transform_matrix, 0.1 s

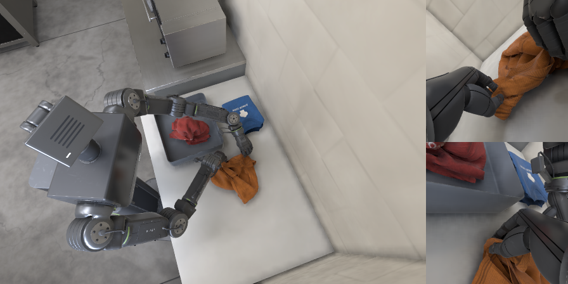R 387 175 29, -5 -13 -99, 38 91 -14, 4, tips 10 33 105, 15 48 106, 2 51 105, -10 51 102, -25 48 93. L 526 230 28, 18 -29 -94, -50 80 -34, 0, tips 17 -44 99, 17 -56 106, 3 -45 103, -11 -50 103, -24 -52 93. Base. Camera 450 -215 1208, -7 39 -92, 100 6 -5
right matrix: -0.923 0.381 -0.046 0.387 0.384 0.914 -0.131 0.175 -0.008 -0.139 -0.990 0.029; gripper: 0.004; thumb: 0.010 0.033 0.105; index: 0.015 0.048 0.106; middle: 0.002 0.051 0.105; ring: -0.010 0.051 0.102; little: -0.025 0.048 0.093
left matrix: -0.848 -0.498 0.181 0.526 -0.530 0.796 -0.292 0.230 0.002 -0.343 -0.939 0.028; gripper: 0.000; thumb: 0.017 -0.044 0.099; index: 0.017 -0.056 0.106; middle: 0.003 -0.045 0.103; ring: -0.011 -0.050 0.103; little: -0.024 -0.052 0.093
base: 0.000 0.000 0.000

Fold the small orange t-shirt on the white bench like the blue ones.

right matrix: -0.923 0.382 -0.046 0.387 0.384 0.914 -0.132 0.175 -0.008 -0.140 -0.990 0.029; gripper: 0.034; thumb: 0.014 0.015 0.104; index: 0.018 0.064 0.105; middle: 0.003 0.064 0.105; ring: -0.010 0.064 0.102; little: -0.024 0.061 0.092
left matrix: -0.848 -0.498 0.180 0.526 -0.530 0.796 -0.292 0.230 0.002 -0.343 -0.939 0.028; gripper: 0.035; thumb: 0.011 -0.012 0.105; index: 0.017 -0.062 0.106; middle: 0.004 -0.064 0.106; ring: -0.011 -0.062 0.102; little: -0.023 -0.062 0.092
